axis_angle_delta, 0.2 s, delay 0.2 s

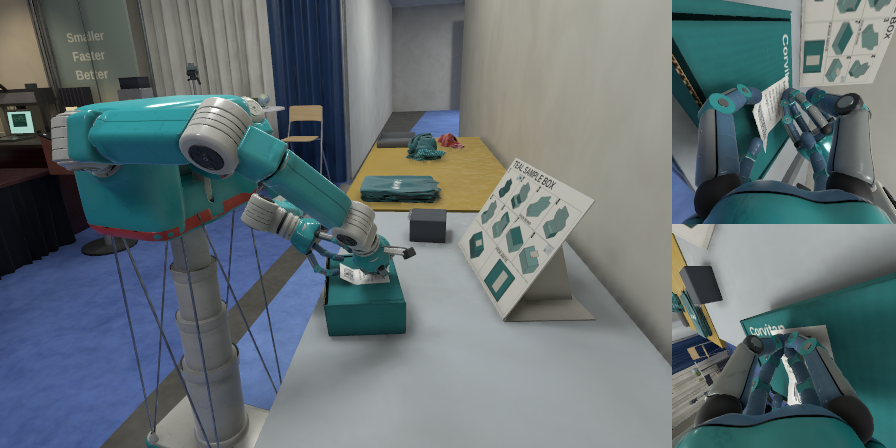R 540 5 889, 5 67 -74, -73 -48 -49, 0, tips 0 -5 123, 5 0 124, 0 5 124, -5 0 123. L 457 -9 922, 83 26 -49, 13 76 64, 73, tips 0 40 124, 40 0 123, 0 -47 119, -38 0 123. Base. Camera 793 -850 1319, -36 87 -34, 93 37 -5

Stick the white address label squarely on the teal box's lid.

right position: 0.0 0.1 -0.8; rotation: -0.91 0.42 -0.02 0.2; thumb: 0.0 2.6 -2.1; index: -3.8 0.0 -3.9; middle: 0.0 -3.8 -3.8; ring: 3.6 0.0 -3.6
left position: -0.4 -0.3 0.2; rotation: -0.75 0.22 -0.62 0.6; gripper: 7.1; thumb: 0.0 0.2 0.0; index: 0.3 0.0 0.0; middle: 0.0 0.5 0.4; ring: -0.4 0.0 0.0
